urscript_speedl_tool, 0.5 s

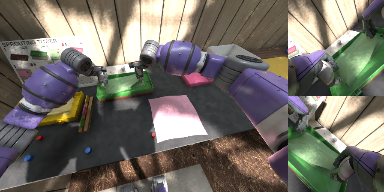R -27 388 449, 1 100 -5, -37 5 93, 25, tips 15 27 124, 21 67 125, 4 67 125, -13 67 122. L -224 386 402, 1 100 -5, 7 -5 -100, 25, tips 15 -27 124, 21 -66 125, 4 -67 125, -13 -67 122. Base. Camera 480, 0 78 63, 100 0 0

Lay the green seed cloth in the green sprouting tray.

speedl(in_tool([0.000, -0.003, -0.065, -0.09, -0.01, 0.02]), a=5) # right
rq_move(189) # right
set_thumb([0.000, 0.000, 0.000]) # right
set_index([0.000, 0.000, 0.000]) # right
set_middle([0.000, 0.000, 0.000]) # right
set_ring([0.000, 0.000, 0.000]) # right
speedl(in_tool([0.000, 0.003, -0.064, 0.09, -0.01, 0.00]), a=5) # left
rq_move(188) # left
set_thumb([0.000, 0.000, 0.000]) # left
set_index([0.000, 0.000, 0.000]) # left
set_middle([0.000, 0.000, 0.000]) # left
set_ring([0.000, 0.000, 0.000]) # left
set_base([0.000, 0.000, 0.000])
